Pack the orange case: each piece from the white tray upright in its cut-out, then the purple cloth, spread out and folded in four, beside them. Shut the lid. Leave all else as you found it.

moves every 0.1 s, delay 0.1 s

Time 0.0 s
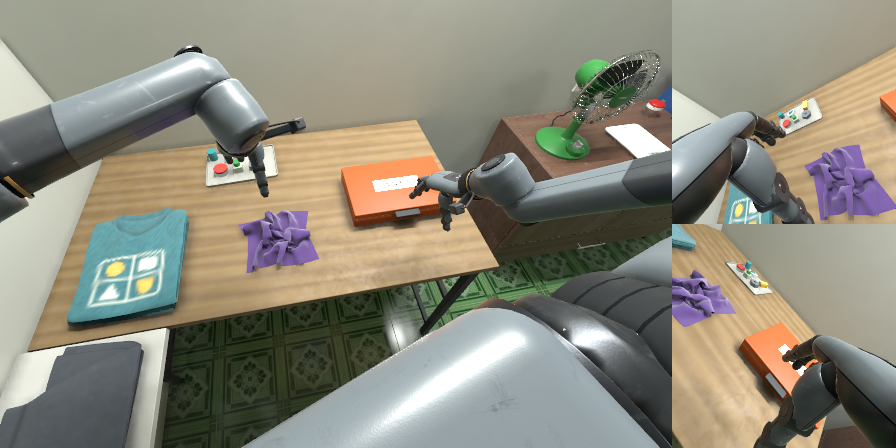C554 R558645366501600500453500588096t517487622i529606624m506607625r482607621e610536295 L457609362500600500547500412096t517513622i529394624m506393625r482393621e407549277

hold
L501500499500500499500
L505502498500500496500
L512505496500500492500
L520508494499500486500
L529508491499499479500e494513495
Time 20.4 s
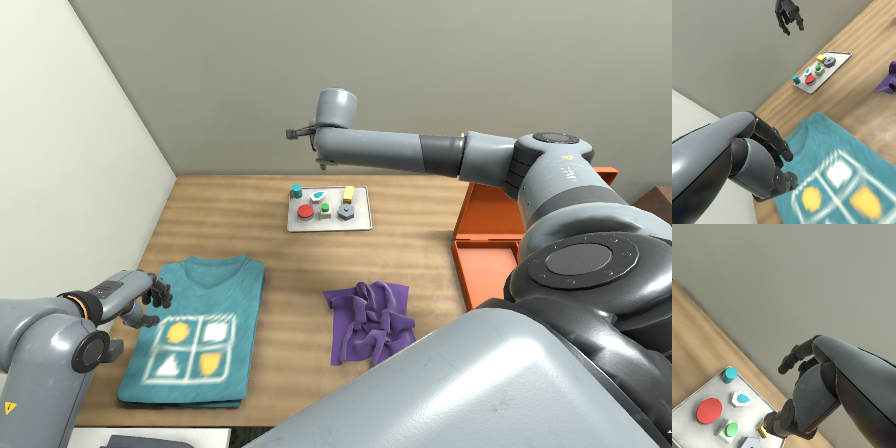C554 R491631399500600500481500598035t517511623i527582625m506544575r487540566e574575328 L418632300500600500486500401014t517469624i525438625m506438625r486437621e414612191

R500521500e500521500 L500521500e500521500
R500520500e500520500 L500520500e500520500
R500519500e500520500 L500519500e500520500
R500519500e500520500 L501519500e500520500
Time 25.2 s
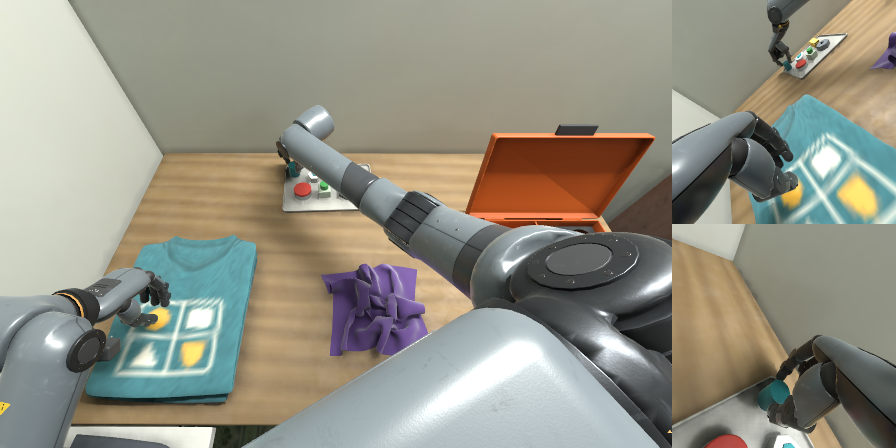C554 R471653415499600501445498584017t517523623i526569625m506544575r487540566e533598320 L418631300500600500486500401014t517469624i525438625m506438625r486437621e413612191

Rt500501500i500499500
Rt500505499i499495499m500500498r500500499
R500497500t501510498i499490497m500500497r500500497
R500485500t501512497i499488496m500500497
R503472498t502513497i499487496m500500497r500500497
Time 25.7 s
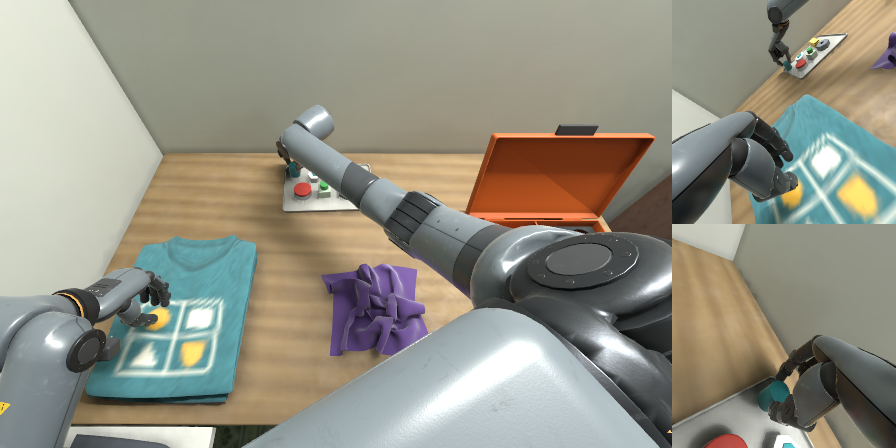C554 R471653415499600501445498584014t517525624i525567625m506544574r487540566e533598320 L418631300500600500486500401014t517469624i525438625m506438625r486437621e413612192

R515467492t502513497m500500497r500500497
R529471485m500500497r500500497
R540484478m500500497r500500497
R547495475499500500500
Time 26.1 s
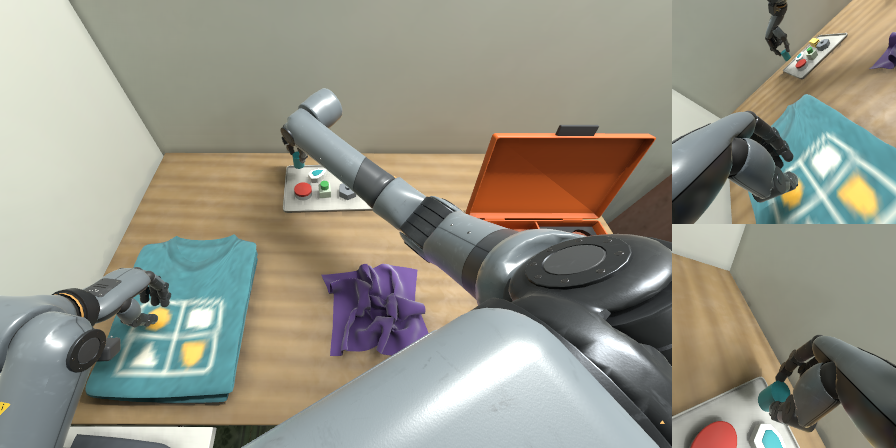C554 R477640412499600502445498584013t516525623i525566624m506544570r487540561e542601318 L418631300500600500486500401014t517469624i525438625m506438625r486437621e414612192

R550501473t503513497m500500497r500501497
R549501474
R550501473499500500500m500500497
R551501473m500500497r500501499
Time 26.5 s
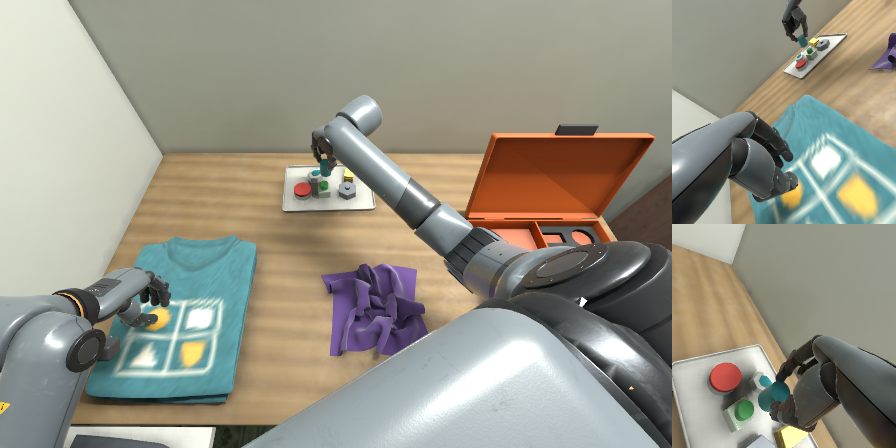C554 R497638400499600502445498584013t516525623i525566624m506544566r487541558e561608307 L418631300500600500486500401014t517469624i525438625m506438625r486437621e413612191

R551501473
R550501473
R550501473499501500500
R550501473
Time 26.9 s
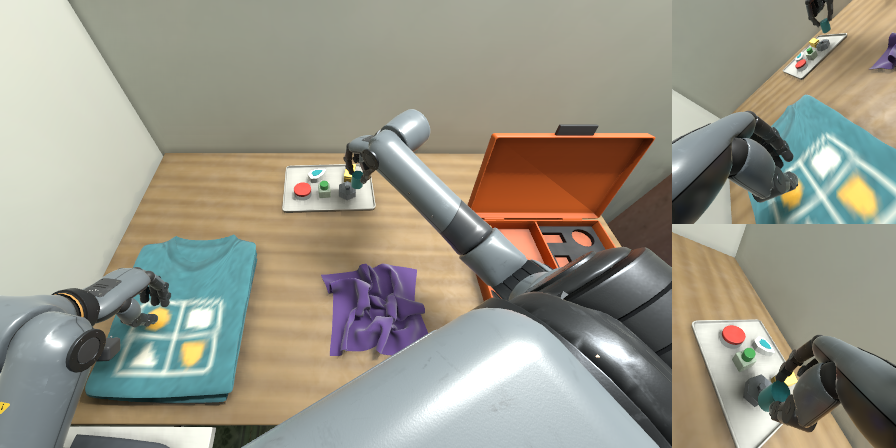C554 R518638388499600502445498584013t516525623i525566624m506544563r487542557e577610293 L418631300500600500486500401014t517469624i525438625m506438625r486437621e413612192

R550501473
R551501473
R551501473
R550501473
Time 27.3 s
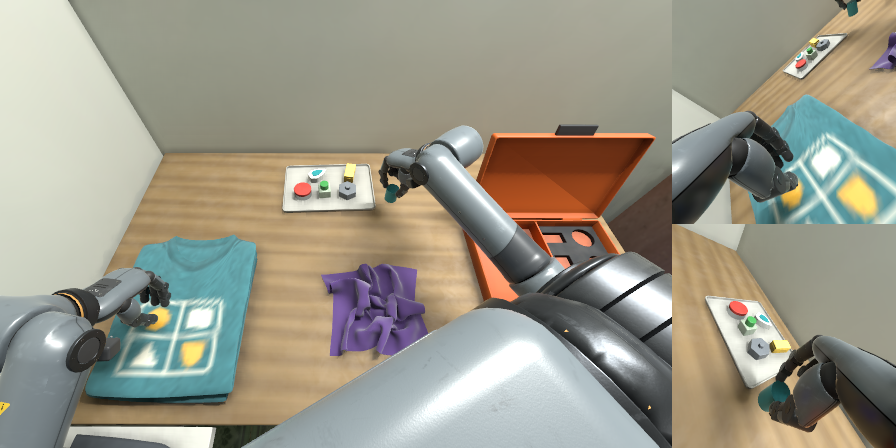C554 R539638376499600502446498584013t516525623i525566624m506544563r486542557e591607277 L418631300500600500486500401014t517469624i525438625m506438625r486437621e413612192

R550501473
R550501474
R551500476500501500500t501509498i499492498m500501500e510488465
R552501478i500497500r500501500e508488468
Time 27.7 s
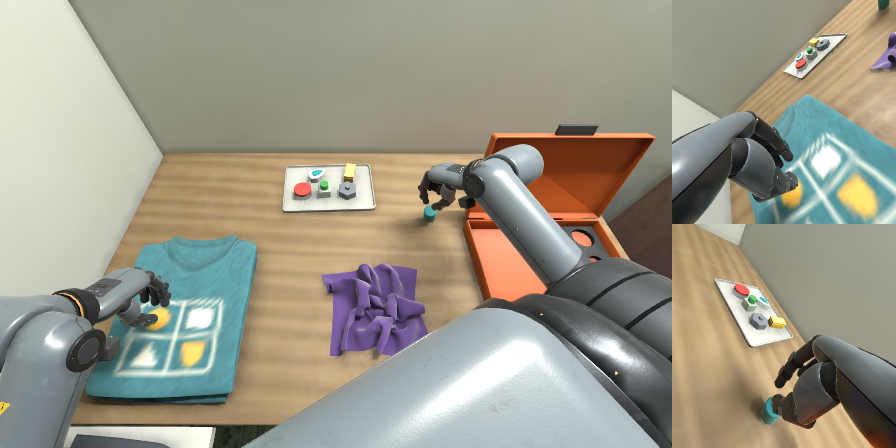C554 R561639365499600502445498583000t518536621i524555621m506544563r486542557e600601260 L418631300500600500486500401014t517469624i525438625m506438625r486437621e413612192

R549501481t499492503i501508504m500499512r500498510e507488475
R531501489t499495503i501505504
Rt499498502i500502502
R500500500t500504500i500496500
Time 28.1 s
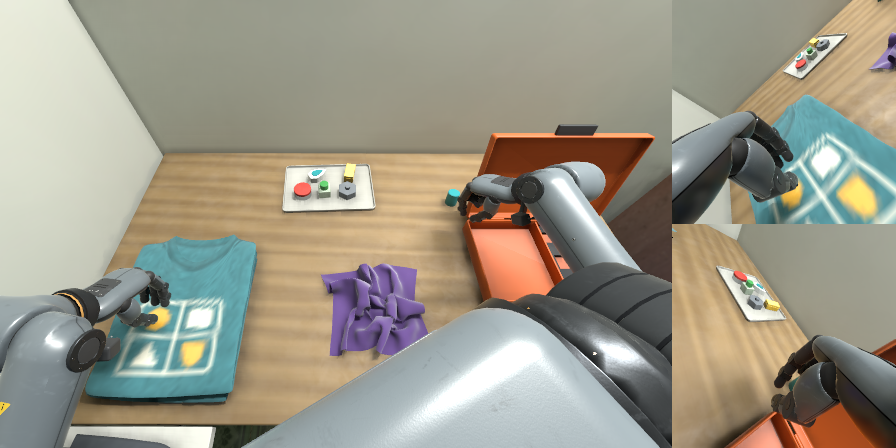C554 R579639357498600502445497584002t517533623i525559625m506543573r487540565e602597249 L418631300500600500486500401014t517469624i525438625m506438625r486437621e413612192

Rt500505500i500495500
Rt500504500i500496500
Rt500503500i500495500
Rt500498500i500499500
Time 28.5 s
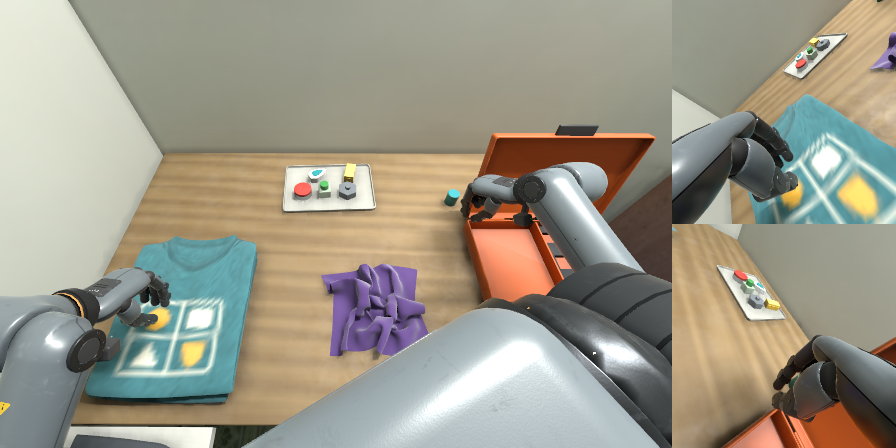C554 R579639357498600501445498584000t517537623i524555625m506543575r487540567e602597249 L418631300500600500486500401014t517469624i525438625m506438625r486437621e414612191

R495500501501505497500t500492500i501509500
R488500501503512494500t500486500i502516500
R484499501504516493500t500483500i502519500
R482499502504516492500t500482500i502519500
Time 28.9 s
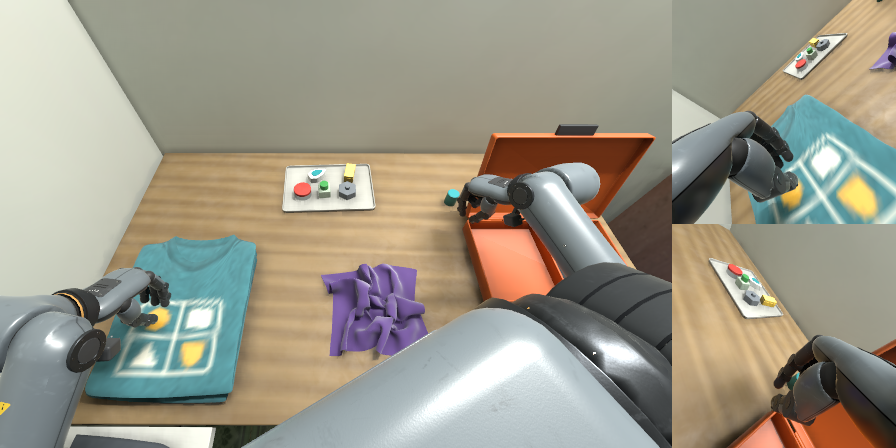C554 R577639357503600503453499588005t517531623i525561625m506543575r487540567e600599248 L418631300500600500486500401014t517469624i525438625m506438625r486437621e413612191

R483499503504516492500t500486500i502514500
R484499503504516492500
R485500504504516492500
R487500506504516491500
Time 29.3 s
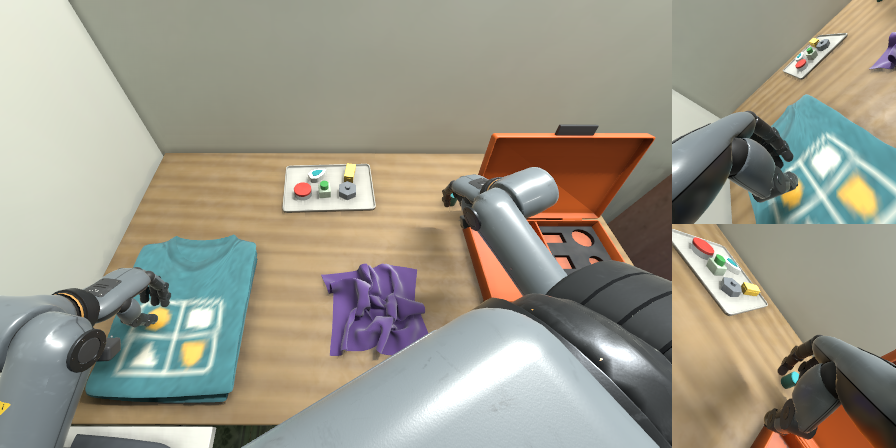C554 R571638359515599507476497597033t517513623i527580625m506543575r487540567e592607247 L418631300500600500486500401014t517469624i525438625m506438625r486437621e413612192

R489500511503516491500
R489500518503516491500
R493501528502516491500
R498501536500515490500
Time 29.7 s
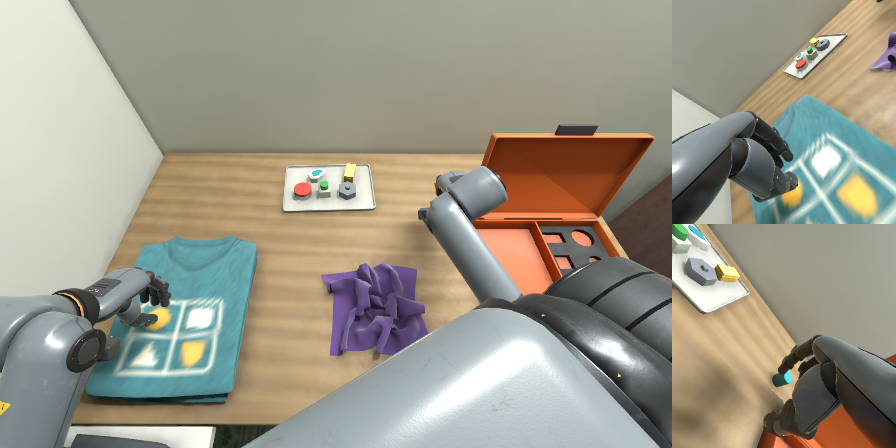C554 R567638362528596507497493600034t517511623i527581625m506543575r487540567e582615255 L418631300500600500486500401014t517469624i525438625m506438625r486437621e413612192

R502500539500516490500
R504500539500516491500
R511500532500512493500
R520499524501507495500e501494525
